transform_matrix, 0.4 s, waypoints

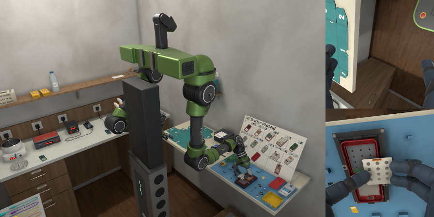R 402 -272 930, 0 -2 -100, -3 100 -2, 26, tips 0 -22 129, 12 21 131, -12 21 131. L 159 232 1010, 45 6 -89, -88 -13 -45, 126, tips 0 75 145, 12 -74 147, -12 -74 147. Base. Camera -585 -946 1931, 49 77 -41, 83 -55 -6
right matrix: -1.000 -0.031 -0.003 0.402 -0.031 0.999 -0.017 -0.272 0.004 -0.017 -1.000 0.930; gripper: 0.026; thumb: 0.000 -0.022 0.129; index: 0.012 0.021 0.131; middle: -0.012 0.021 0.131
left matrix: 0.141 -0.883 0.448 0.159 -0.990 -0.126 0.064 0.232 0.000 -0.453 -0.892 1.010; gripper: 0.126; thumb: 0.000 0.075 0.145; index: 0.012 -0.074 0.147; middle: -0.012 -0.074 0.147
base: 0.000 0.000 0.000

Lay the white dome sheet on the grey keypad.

right matrix: -0.999 -0.043 -0.006 0.386 -0.043 0.999 -0.023 -0.295 0.007 -0.023 -1.000 0.926; gripper: 0.011; thumb: 0.000 -0.019 0.128; index: 0.012 0.019 0.130; middle: -0.012 0.019 0.130
left matrix: 0.141 -0.884 0.447 0.159 -0.990 -0.125 0.066 0.232 -0.002 -0.451 -0.892 1.010
